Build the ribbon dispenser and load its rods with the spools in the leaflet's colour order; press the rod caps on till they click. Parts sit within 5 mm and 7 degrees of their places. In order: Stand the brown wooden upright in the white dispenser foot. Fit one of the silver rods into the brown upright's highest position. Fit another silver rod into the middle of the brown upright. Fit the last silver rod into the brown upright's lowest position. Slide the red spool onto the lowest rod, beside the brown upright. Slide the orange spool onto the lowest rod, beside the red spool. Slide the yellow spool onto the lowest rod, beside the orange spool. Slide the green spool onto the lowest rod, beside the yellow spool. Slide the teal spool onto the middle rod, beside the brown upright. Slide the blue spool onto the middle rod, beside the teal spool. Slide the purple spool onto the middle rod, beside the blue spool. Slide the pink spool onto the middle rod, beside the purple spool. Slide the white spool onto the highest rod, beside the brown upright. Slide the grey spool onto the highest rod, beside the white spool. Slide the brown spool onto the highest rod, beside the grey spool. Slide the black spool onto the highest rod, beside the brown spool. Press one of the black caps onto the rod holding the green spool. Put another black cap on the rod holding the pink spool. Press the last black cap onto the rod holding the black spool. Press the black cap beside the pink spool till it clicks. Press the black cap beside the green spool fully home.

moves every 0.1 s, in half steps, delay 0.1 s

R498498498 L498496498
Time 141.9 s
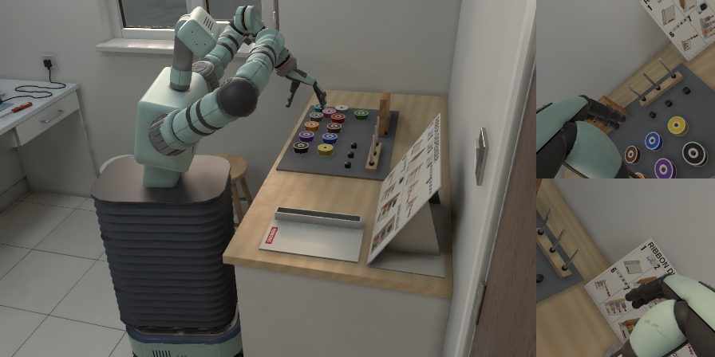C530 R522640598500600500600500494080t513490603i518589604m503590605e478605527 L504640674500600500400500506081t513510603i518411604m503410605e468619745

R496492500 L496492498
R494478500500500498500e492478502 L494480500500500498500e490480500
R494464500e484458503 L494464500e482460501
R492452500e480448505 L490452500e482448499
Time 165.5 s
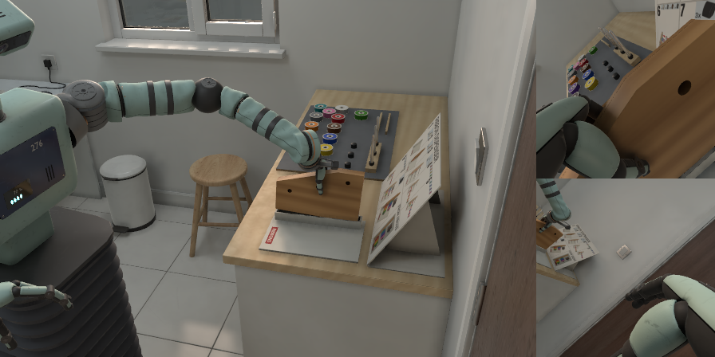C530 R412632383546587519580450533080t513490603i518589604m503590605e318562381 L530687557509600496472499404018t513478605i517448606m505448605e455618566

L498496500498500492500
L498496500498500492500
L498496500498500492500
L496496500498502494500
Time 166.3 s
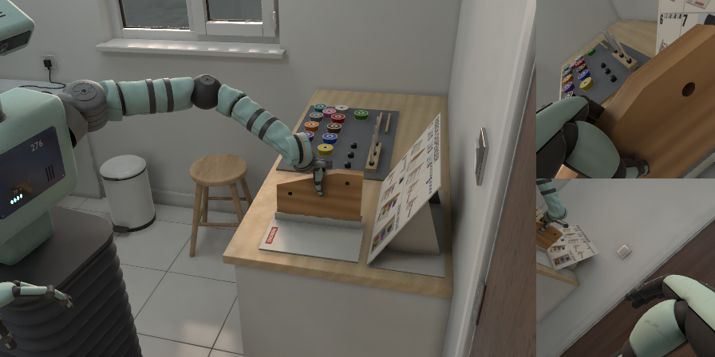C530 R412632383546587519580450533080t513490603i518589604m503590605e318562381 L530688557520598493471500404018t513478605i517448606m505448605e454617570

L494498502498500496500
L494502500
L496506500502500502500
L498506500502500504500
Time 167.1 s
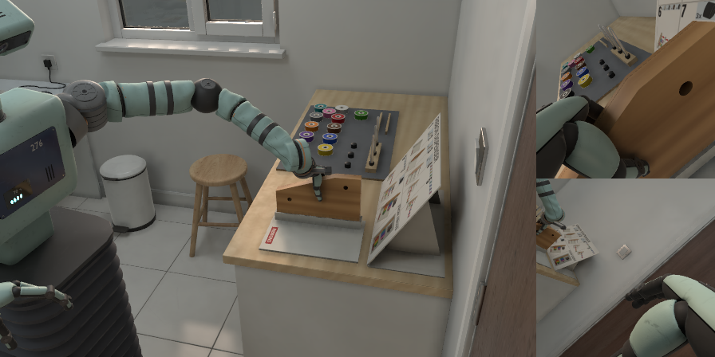C530 R412632383546587519580450533080t513490603i518589604m503590605e318562381 L530692557518598495471500404018t513478605i517448606m505448605e454619569

L498500498502500504500
hold
L496494500
hold
hold
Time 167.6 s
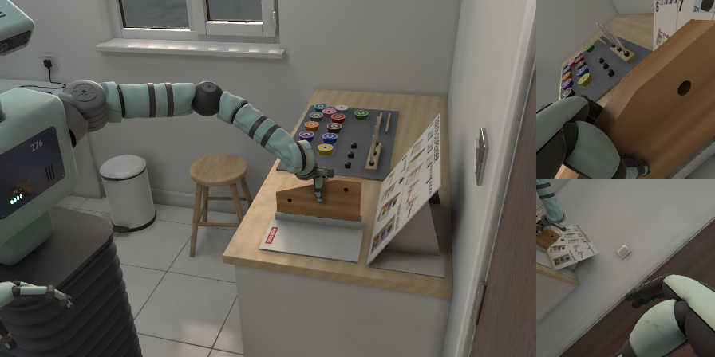C530 R412632383546587519580450533080t513490603i518589604m503590605e318562381 L530693557516599496472500404018t513478605i517448606m505448605e455621567

hold
L498496500t503469487i500521491m499510495
Lt501489497i500507498m500504499
L496496500t500501500i501500500m500499500
Lt500501500i501499500m501499500
Lt500501500i500498500m501498500
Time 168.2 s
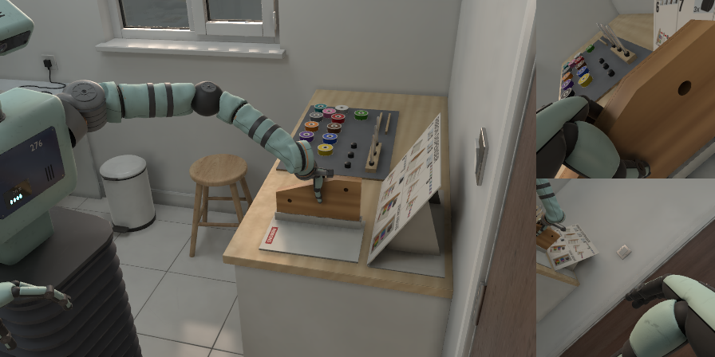C530 R412632383546587519580450533080t513490603i518589604m503590605e318562381 L530693557516599496471500404021t513480605i517447606m505446605e455621567

Lt500502500i500498500m500498500
Lt500504500i500494500m500495500
Lt500508500i500488499m499488500
Lt500508500i501488499m499488500
Lm499492500
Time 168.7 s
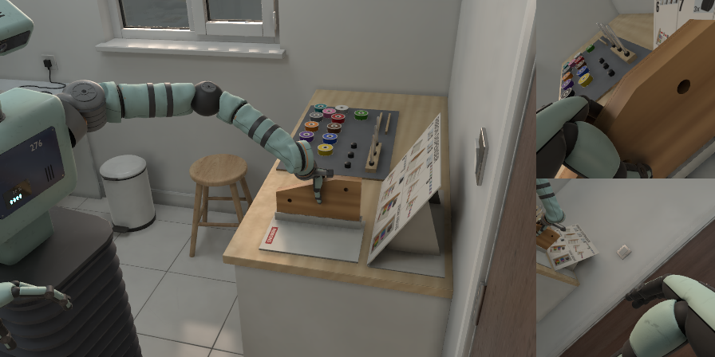C530 R412632383546587519580450533080t513490603i518589604m503590605e318562381 L530693557516599496471500404031t513484605i517440606m505440605e455621567

Lt500502500i501497500
hold
L498492502
L494470502
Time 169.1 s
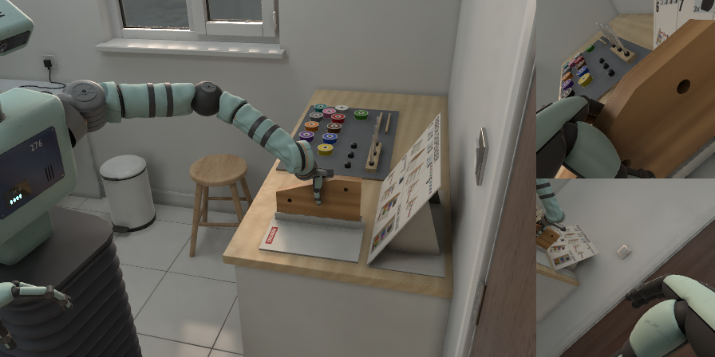C530 R412632383546587519580450533080t513490603i518589604m503590605e318562381 L530693557516599496471500404044t513489605i518432605m504432606e455621567

L490446504
L488434504
L488430504498502500500
L494426504494504498500
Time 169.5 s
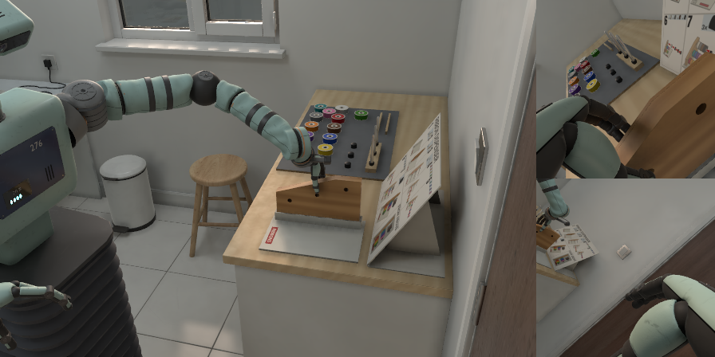C530 R412632383546587519580450533080t513490603i518589604m503590605e318562381 L528682557516599495471500404044t513489605i518432605m504432606e453615571

L502424502488508494500
L508420500482514489500
L512420500478518485500
L516418503477518481500e475464537
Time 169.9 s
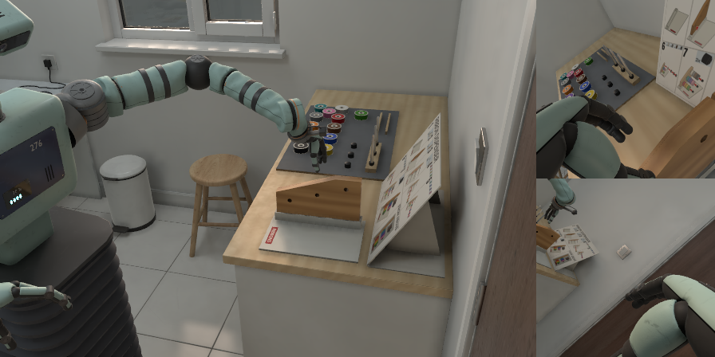C530 R412632383546587519580450533080t513490603i518589604m503590605e319562381 L529666557522596484463493407044t513489605i518432605m504432606e449607579

L516418503477518481500
L512430500480516485500
L510446500484512489500
L506470500490506494500
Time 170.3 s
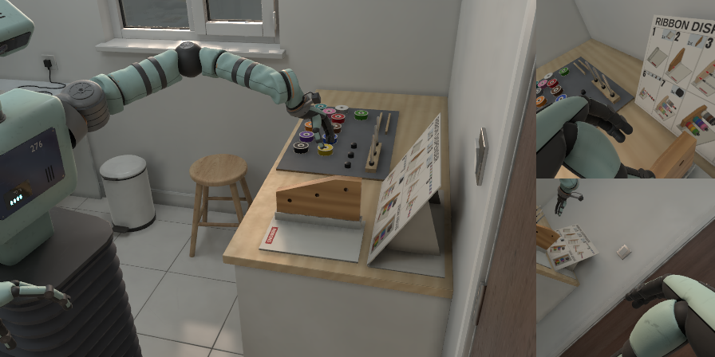C530 R412632383546587519580450533080t513490603i518589604m503590605e319562381 L533650557530589466450484415044t513489605i518432605m504432606e443600587

hold
hold
hold
hold
L496496502
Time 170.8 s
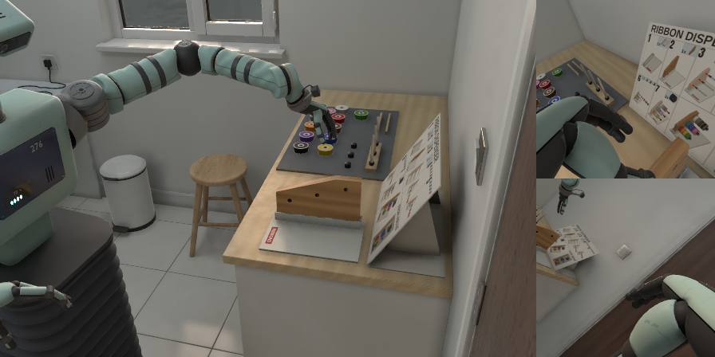C530 R412632383546587519580450533080t513490603i518589604m503590605e319562381 L534648556531588463449483416044t513489605i518432605m504432606e442599588

Lt503498500i500497500
Lt525485498i501484498m499490501
Lt542466488i503464490m499471500
Lt541449473i503460484m500453490
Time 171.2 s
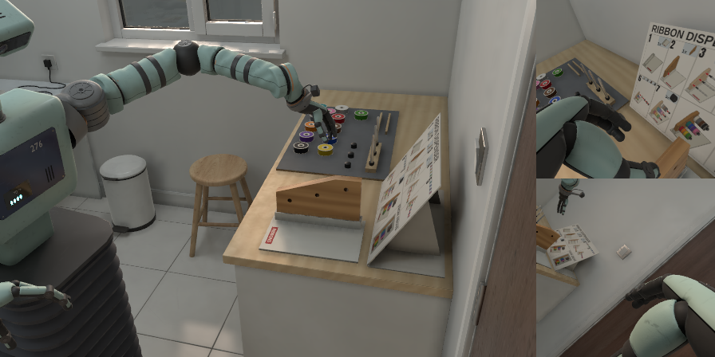C530 R412632383546587519580450533080t513490603i518589604m503590605e319562381 L534647557531588463449483416045t527482605i518423605m503427606e442599588

Lt517442462i503466480m500452481
Lt495453467i502482486m501468481
Lt487472480i501491491
Lt494490492i501499499
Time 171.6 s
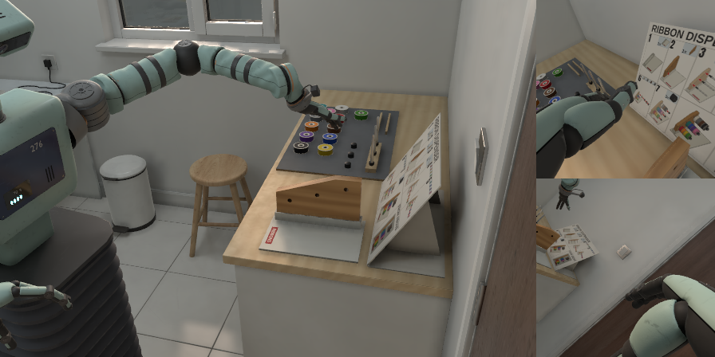C530 R412632383546587519580450533080t513490603i518589604m503590605e319562381 L534647557531588463449483416029t556421567i522383585m504375589e442599588

Lt496497500i499513508m500507505
Lt501502502i498534511m500528513
Lt500503503i498543505m500546510
Lt501503503i498535496m500544501
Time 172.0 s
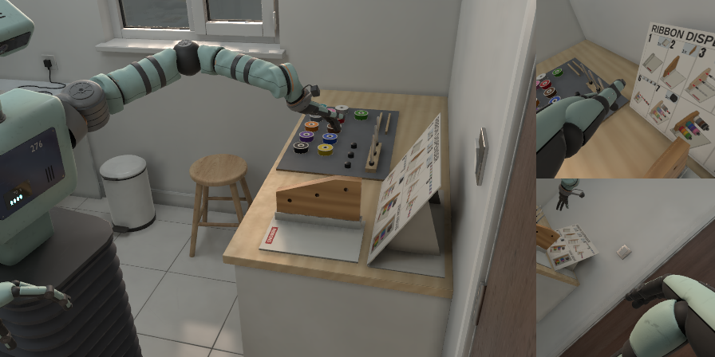C530 R412632383546587519580450533080t513490603i518589604m503590605e319562381 L534647557531588463449483416005t552416564i521406595m504391598e442599588

Lt502503502i499517495
Lt502502501i500507496
Lm500505497
hold
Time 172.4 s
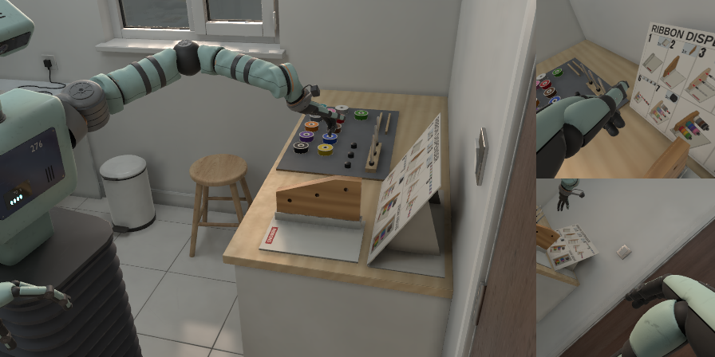C530 R412632383546587519580450533080t513490603i518589604m503590605e319562381 L534647557531588463449483416000t553419567i520431589m504427596e442599588

B500502500
B501507501
B503515502
B504523503
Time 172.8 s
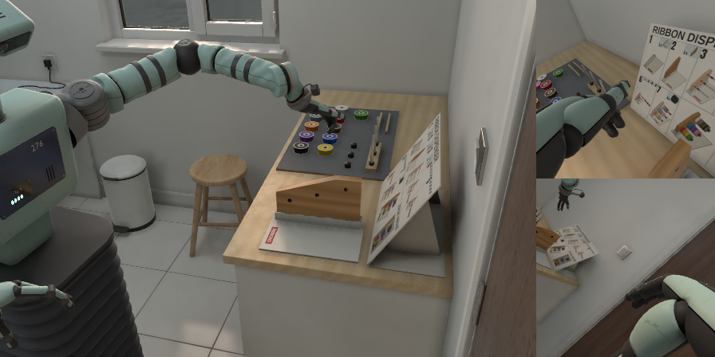C530 R413633384546586520580450533080t513490603i518589604m503590605e319562382 L534647558531588464449483416000t554419567i520432588m504429594e443599589

B505531504
B507538504
B508545505
B508551506
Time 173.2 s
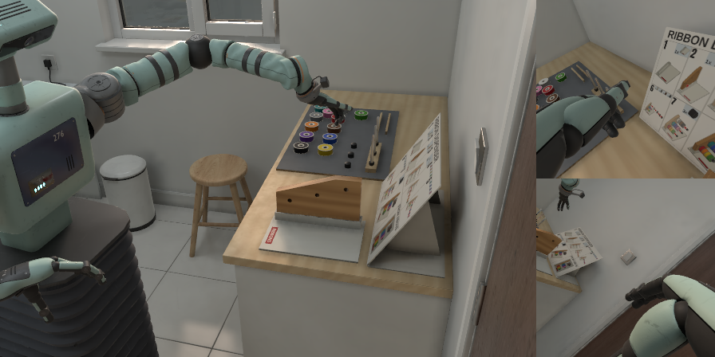C530 R423632399546586520580450534080t513490603i518589604m503590605e328562393 L542647573531588464450483415000t554419567i520432588m504429594e449599601

B509556507
B510560508
B511563508
B512566508
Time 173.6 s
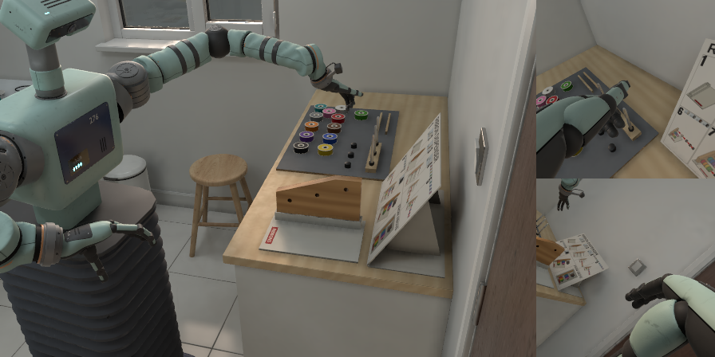C530 R438632422546586521579450536080t513490603i518589604m503590605e343562414 L553647600532588464452483414000t554419567i520432588m504429594e459599625

B512568508
B511569508
B511568508
B511567508
